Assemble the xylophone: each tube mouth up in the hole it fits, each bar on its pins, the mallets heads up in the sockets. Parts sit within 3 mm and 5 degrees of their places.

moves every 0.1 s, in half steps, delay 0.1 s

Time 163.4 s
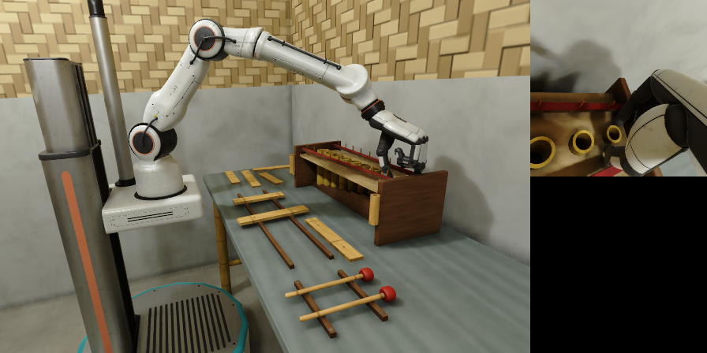C517 R590565450501600499592498460022t521536677i522596678m509562605r486557593l469555584e461468482

R498462499t500501500
R498450499t500502500
R497450501
R499458502
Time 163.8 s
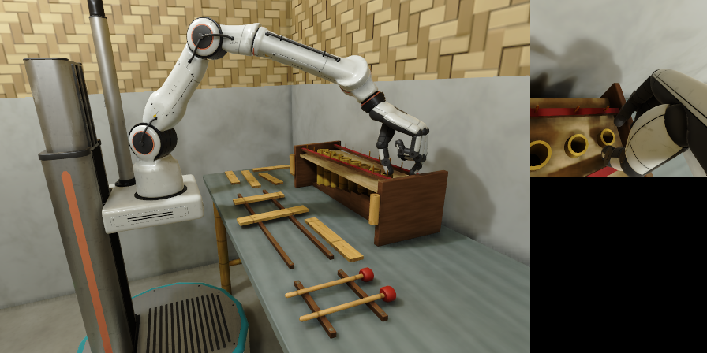C517 R590557450502600499592498460021t521536676i522596678m509562605r486557593l469555584e459466483

R497474501
hold
hold
hold
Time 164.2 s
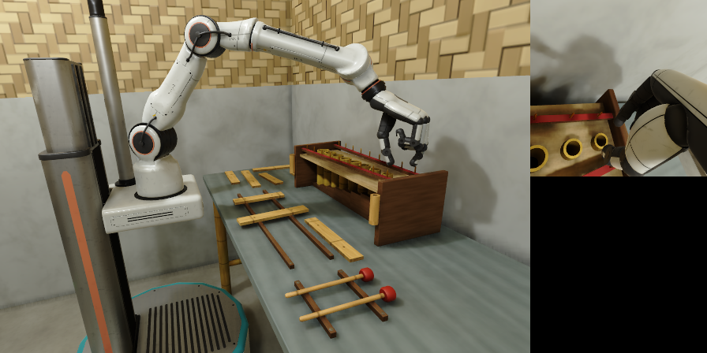C517 R590553450501600499592498460020t521537676i522596678m509562605r486557593l469555584e458466483

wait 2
Rt500499501i499503501
Rt499488503i498515503
Rt500473503i499534502
Rt500459500i500539499
Rt501466497i501534495
